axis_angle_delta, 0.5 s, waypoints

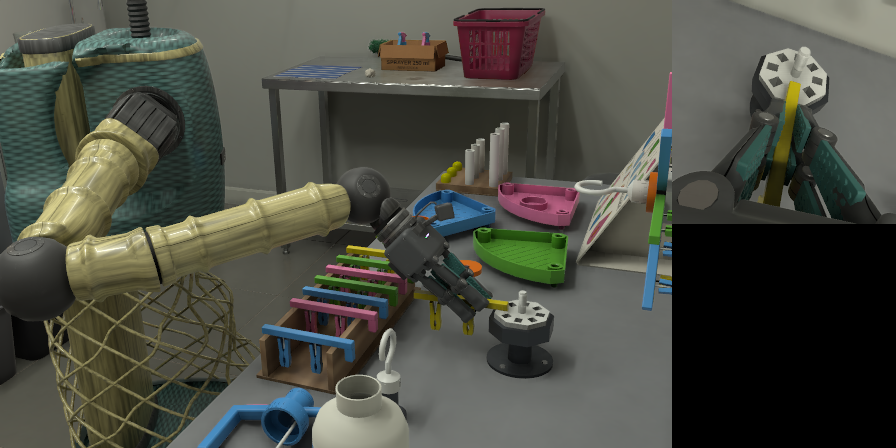R 657 -666 81, 68 -32 -66, -42 -91 0, 10. Camera 466 -1692 615, -1 93 -36, 100 -1 -5

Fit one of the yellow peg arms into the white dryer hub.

position: 0.0 0.1 -0.1; rotation: -0.21 -0.68 -0.70 0.2; gripper: 2.1
